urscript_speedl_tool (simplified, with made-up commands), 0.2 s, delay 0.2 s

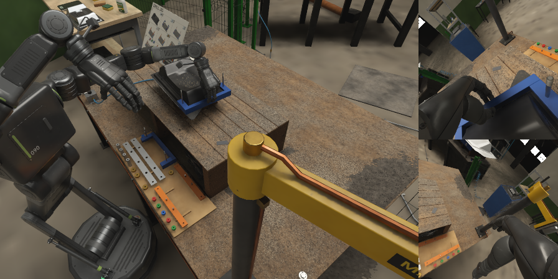R -271 452 595, -1 100 0, 94 0 -33, 96, tips 15 -12 123, 21 106 124, 4 106 125, -13 107 122, -28 104 102. L -47 770 993, -3 100 3, -55 -5 83, 13, tips 15 -31 125, 24 -59 125, 6 -59 125, -10 -43 56, -22 -42 51. Base. Camera 1090, -4 73 69, 100 5 0

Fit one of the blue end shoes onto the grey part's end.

right: speedl(in_tool([0.000, 0.000, 0.000, 0.00, 0.00, 0.00]), a=5)
right: rq_move(0)
right: set_thumb([0.000, 0.000, 0.000])
right: set_index([0.000, 0.000, 0.000])
right: set_middle([0.000, 0.000, 0.000])
right: set_ring([0.000, 0.000, 0.000])
right: set_little([0.000, 0.000, 0.000])
left: speedl(in_tool([0.002, -0.002, 0.009, 0.00, 0.00, 0.00]), a=5)
left: rq_move(208)
left: set_thumb([-0.014, 0.112, 0.032])
left: set_index([0.009, -0.059, 0.016])
left: set_middle([0.005, -0.051, 0.018])
left: set_ring([0.000, 0.000, 0.000])
left: set_little([0.000, 0.000, 0.000])
set_base([0.000, 0.000, 0.00])
